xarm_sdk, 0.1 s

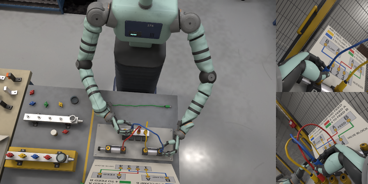R 544 -23 976, 1 100 -5, 100 -1 1, 10, tips 13 26 104, 19 48 106, 4 49 105. L 641 149 935, 34 -94 -8, -94 -34 -3, 10, tips 15 -29 104, 19 -51 105, 4 -51 105. Base. Camera 859 -43 2120, -42 4 -91, -5 100 6
right.set_servo_cartesian([544.0, -22.5, 976.0, 173.9, -86.9, 95.5])
right.set_gripper_position(109)
right.move_thumb(13.1, 25.6, 104.2)
right.move_index(18.8, 47.8, 105.6)
right.move_middle(4.0, 49.3, 104.8)
left.set_servo_cartesian([641.4, 148.8, 935.3, -161.0, -85.1, -88.8])
left.set_gripper_position(102)
left.move_thumb(15.0, -28.7, 104.3)
left.move_index(18.8, -51.3, 105.0)
left.move_middle(3.7, -50.7, 105.3)
base.move(0.0, 0.0, 0.0)

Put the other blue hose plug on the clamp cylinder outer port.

right.set_servo_cartesian([544.5, -22.6, 975.7, 174.3, -86.9, 95.1])
right.set_gripper_position(0)
right.move_thumb(16.9, 47.8, 96.0)
right.move_index(16.8, 32.9, 98.9)
right.move_middle(4.1, 42.2, 101.4)
left.set_servo_cartesian([640.7, 147.7, 930.9, -163.4, -84.6, -86.5])
left.set_gripper_position(0)
left.move_thumb(14.8, -48.6, 96.3)
left.move_index(17.3, -38.5, 100.1)
left.move_middle(4.1, -42.2, 102.3)
base.move(-0.1, -0.1, 0.0)
